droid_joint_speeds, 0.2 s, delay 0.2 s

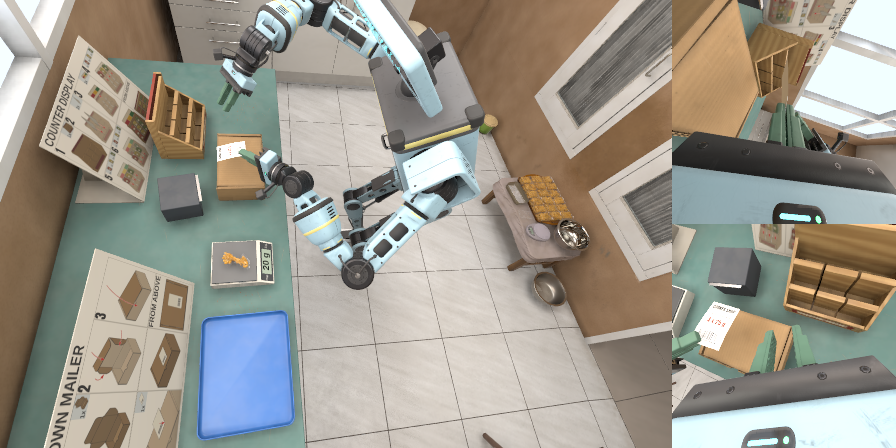R joints 135 35 -99 91 -93 56 29, 653 -118 201, 50 32 -80, 51 -86 -2, 24. L joints 70 34 -47 116 -152 38 121, 596 47 162, 74 -66 -17, 16 -7 98, 0. Torso joints 380. Base. Camera 553 722 987, -22 -44 -87, -97 13 18

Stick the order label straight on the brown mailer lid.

[-0.44, -0.01, 0.15, -0.13, 0.36, -0.37, -1.27, 1.00, -0.29, -0.12, 0.15, -0.04, -0.02, -0.07, -0.27, 0.99, 0.001, 0.000, 0.000, 0.00]
